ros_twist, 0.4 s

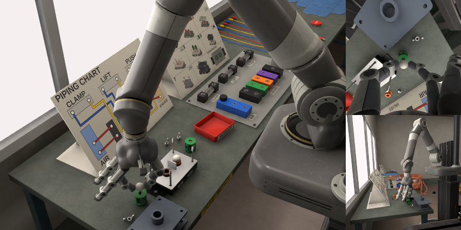R 455 179 859, 0 0 -100, 77 64 0, 21, tips 0 -23 176, 30 118 163, 0 22 178, -30 118 163. Camera 7 796 1671, 39 -70 -60, -88 -48 0

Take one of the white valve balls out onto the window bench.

twist: {linear: {x: -0.001, y: -0.003, z: -0.010}, angular: {x: 0.00, y: 0.00, z: 0.00}}
gripper: {position: 0.007}
thumb: {thumb_x: 0.000, thumb_y: 0.000, thumb_z: 0.000}
index: {index_x: 0.000, index_y: -0.002, index_z: 0.002}
middle: {middle_x: 0.000, middle_y: 0.000, middle_z: 0.000}
ring: {ring_x: 0.000, ring_y: 0.000, ring_z: 0.000}
